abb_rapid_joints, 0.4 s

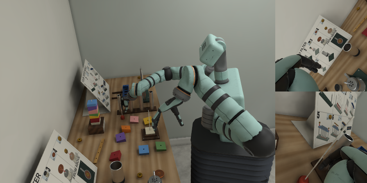R joints 85 33 -66 84 79 -112 151, 623 -59 947, 19 20 -96, 73 -69 0, 20, tips 13 17 104, 13 62 105, 5 36 62. L joints 99 137 -41 132 152 -126 85, 248 421 1222, -9 19 -98, -93 -37 1, 81, tips 13 10 103, 18 -89 104, 3 -90 105. Torso joints 221. Base. Camera 120 1108 1748, 28 -83 -47, -96 -28 -9
T_ROB_R: MoveAbsJ [85.4,32.7,-66.5,84.0,78.7,-112.4,151.2], vmax, fine, tool0;
T_ROB_R: g_MoveTo 19.7;
T_ROB_R: Set_thumb [12.5,16.9,104.0];
T_ROB_R: Set_index [12.8,62.0,104.8];
T_ROB_R: Set_middle [5.1,36.2,62.3];
T_ROB_L: MoveAbsJ [99.4,137.1,-40.7,132.2,152.4,-125.7,85.2], vmax, fine, tool0;
T_ROB_L: g_MoveTo 80.6;
T_ROB_L: Set_thumb [12.7,10.3,103.3];
T_ROB_L: Set_index [17.8,-89.0,104.3];
T_ROB_L: Set_middle [3.4,-89.5,105.2];
Set_torso [220.9];
Set_base [0.0,0.0,0.0];

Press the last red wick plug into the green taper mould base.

T_ROB_R: MoveAbsJ [84.3,32.2,-67.0,83.8,77.0,-111.2,151.1], vmax, fine, tool0;
T_ROB_R: g_MoveTo 19.5;
T_ROB_R: Set_thumb [12.6,16.7,104.0];
T_ROB_R: Set_index [12.8,61.9,104.7];
T_ROB_R: Set_middle [5.1,36.3,62.5];
